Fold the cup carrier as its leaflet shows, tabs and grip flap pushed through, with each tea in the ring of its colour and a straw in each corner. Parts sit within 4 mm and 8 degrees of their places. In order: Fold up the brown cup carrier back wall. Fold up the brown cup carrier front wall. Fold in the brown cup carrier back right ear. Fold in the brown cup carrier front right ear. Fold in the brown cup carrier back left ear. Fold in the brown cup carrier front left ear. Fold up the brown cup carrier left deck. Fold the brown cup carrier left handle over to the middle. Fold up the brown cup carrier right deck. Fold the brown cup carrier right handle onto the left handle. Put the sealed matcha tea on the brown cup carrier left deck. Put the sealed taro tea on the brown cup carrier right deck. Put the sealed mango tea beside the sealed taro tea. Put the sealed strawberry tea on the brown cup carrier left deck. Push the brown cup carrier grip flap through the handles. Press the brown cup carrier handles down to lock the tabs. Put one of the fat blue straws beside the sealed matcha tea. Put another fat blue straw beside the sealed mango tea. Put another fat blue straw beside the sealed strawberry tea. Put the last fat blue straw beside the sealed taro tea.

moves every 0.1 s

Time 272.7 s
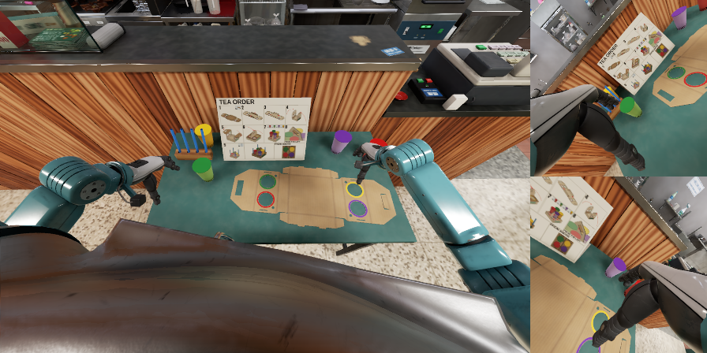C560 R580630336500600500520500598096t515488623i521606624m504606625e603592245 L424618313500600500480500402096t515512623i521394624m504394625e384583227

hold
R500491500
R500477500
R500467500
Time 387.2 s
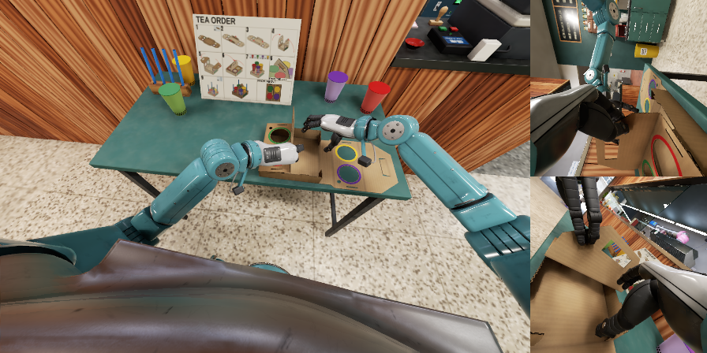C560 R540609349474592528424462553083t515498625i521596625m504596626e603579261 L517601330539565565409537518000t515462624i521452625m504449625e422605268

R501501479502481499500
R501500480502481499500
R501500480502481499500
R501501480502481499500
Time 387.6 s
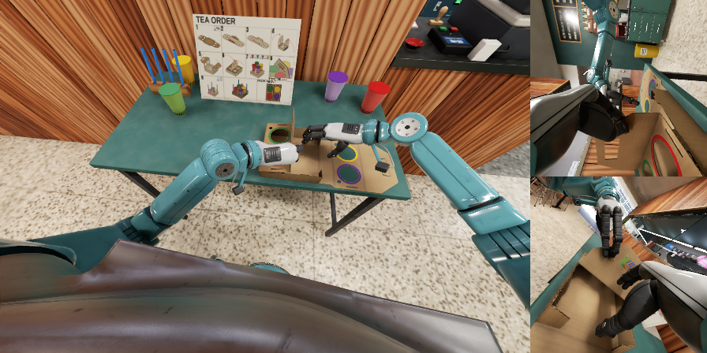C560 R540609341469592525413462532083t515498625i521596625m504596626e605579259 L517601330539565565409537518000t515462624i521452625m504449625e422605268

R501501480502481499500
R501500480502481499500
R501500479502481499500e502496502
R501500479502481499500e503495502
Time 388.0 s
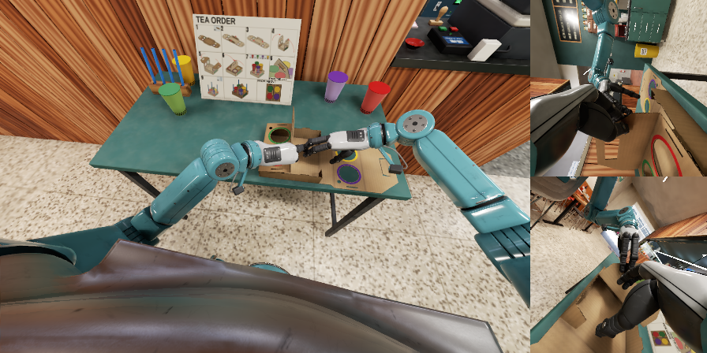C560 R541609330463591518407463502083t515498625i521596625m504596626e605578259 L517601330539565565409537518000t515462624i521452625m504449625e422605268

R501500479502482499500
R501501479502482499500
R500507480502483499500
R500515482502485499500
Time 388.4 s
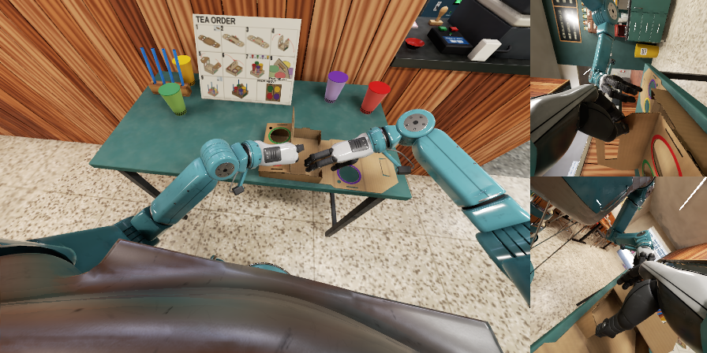C560 R541611321461591512410464477083t515498625i521596625m504596626e606578259 L517601330539565565409537518000t515462624i521452625m504449625e422605268

R500525489501490499500
R500530496
R500528499
R500523500
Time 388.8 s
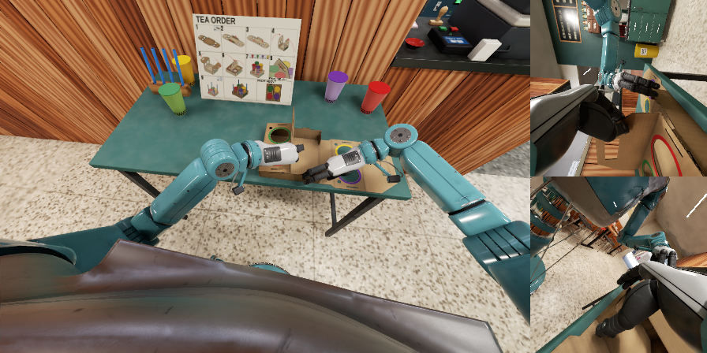C560 R541622319461591510411465471083t515498625i521596625m504596626e603581259 L517601330539565565409537518000t515462624i521452625m504449625e422605268

R500518501
R500515500
R501509500
hold
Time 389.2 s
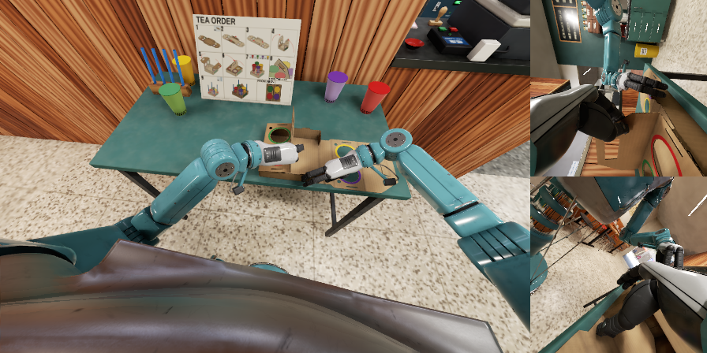C559 R541625319462592511410466471081t515500625i521596625m504596626e602583259 L517601330539565565409537518000t515462624i521452625m504449625e422605269

Rt500498499
Rt500497499
Rt500496499
hold
R499507501499500502500t500495500
R499507502499505502500 L500501501
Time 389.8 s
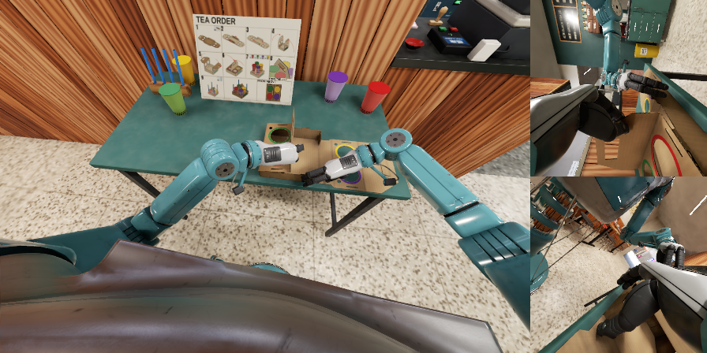C559 R541625319463592511410467471081t515500624i521596625m504596626e602582259 L517601330539565565409537518000t515462624i521452625m504449625e422605269

R499507504499511502500t500495499 L500500501
R499508504499513502500t500495499
R499508504499513502500
R500507504499509502500t501495499
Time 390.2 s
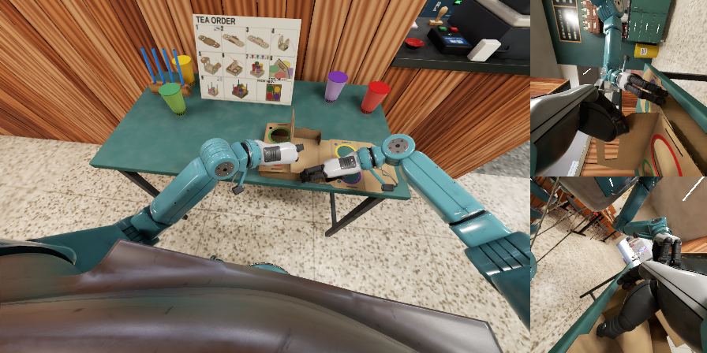C559 R540625321465592517406467487082t514499624i521596625m505596626e604584254 L517601330539565565409537518000t515462624i521452625m504449625e422605269

Rt501494499m499500499
hold
Rt503494499
Rm498499500
Rm497499500
Rt503494499 L501501500
L501503500500500501500
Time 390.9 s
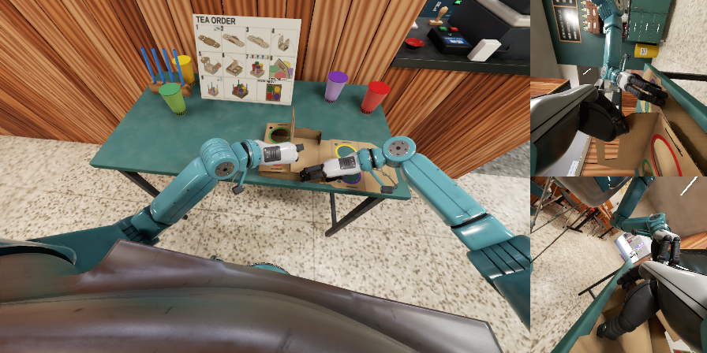C559 R540625321465592518406467489083t514499624i521596625m505596625e605584254 L517601330539565565409537518000t515462624i521452625m504449625e422605269

R501507501499500502500t504493500m497499501 L501506500500500503500
R501507500499496502500e497499504 L501508500500500503500
R501507499499493502500t505493500m497499501 L501508500500500503500
R501508499499495502500m498499500 L501508500500500503500
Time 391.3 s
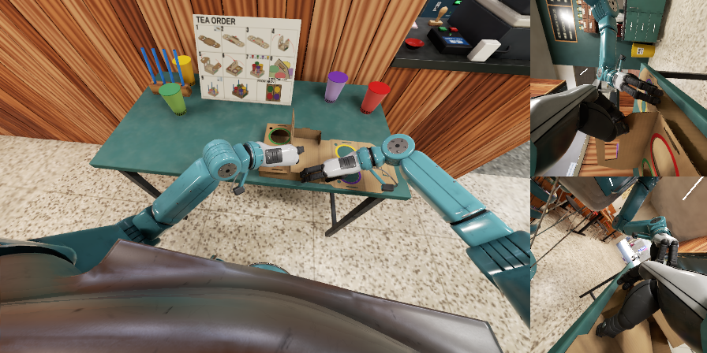C559 R540625321465592516407467484082t515499625i521596625m503595626e604583255 L518604330536566566407533518000t515462624i521452625m504450624e423605269

R501508499 L501507501500500503500
Rt503493498 L500505501
Rm501501500
Rm502501500
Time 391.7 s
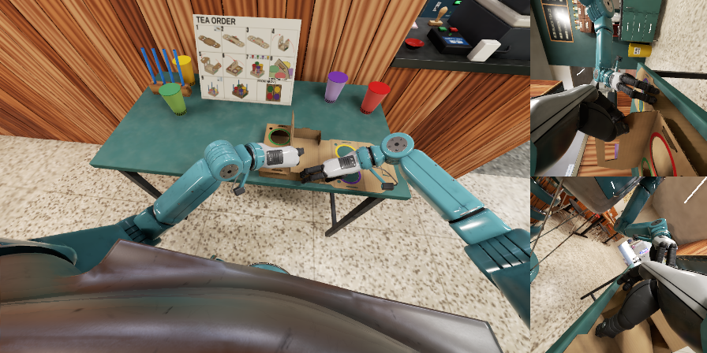C559 R540625321464592515407467482082t515498625i521596625m502595626e604583256 L518605330535567566407531518000t515461624i521452625m504450624e423605269

Rt503493498
hold
hold
R502507497499493502500t503493499 L491506502499500496500
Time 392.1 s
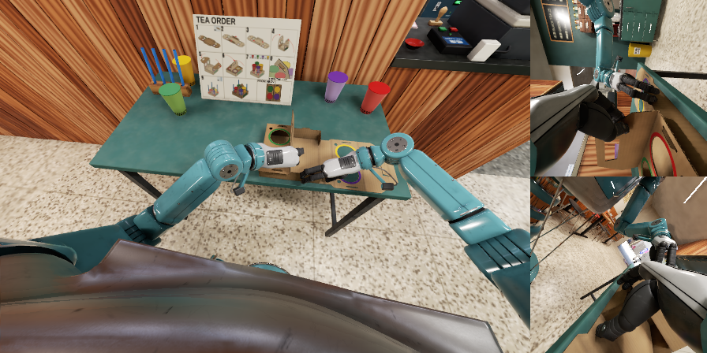C559 R540626321464592515408467481083t515498624i521596625m504596626e604583256 L517605330535566566407531518000t515461624i521452625m504450624e423605269

R503507496499487502500 L482508503498500491500
R502507497499490502500 L478512504497500487500
L480513504497500487500
L486510503498499492500i498527484m501513491
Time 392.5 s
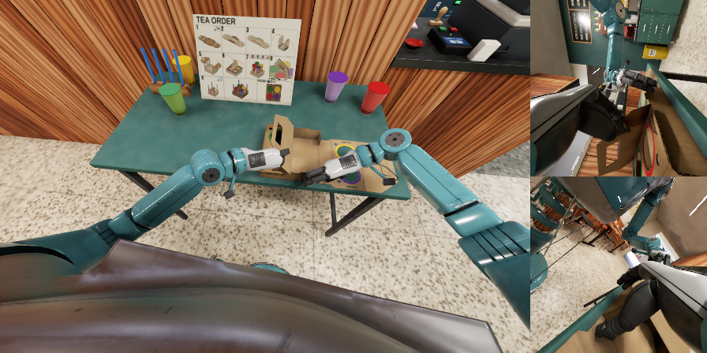C559 R541625320462592511410467471083t516498624i521596625m504596626e602582259 L509608331546562564414547517000t518462624i521451625m504454623e410602266

Rt502493499
Lt505462479m501510493
L500501501500500500500i498527485m500509494
Rt502493499
